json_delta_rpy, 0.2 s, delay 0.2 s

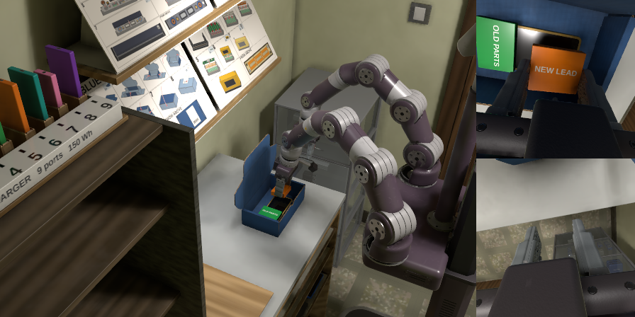R 480 -201 118, 1 21 -98, 100 -2 0, 40. L 485 -36 82, 13 0 -99, 0 -100 0, 59. Base. Camera -89 1360 1347, 38 -70 -60, -88 -47 -1

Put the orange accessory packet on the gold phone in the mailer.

{"left": {"position": {"x": 0.0, "y": -0.5, "z": -10.5}, "rotation": {"roll": -0.4, "pitch": -0.4, "yaw": 0.0}, "grip": 0.79}}
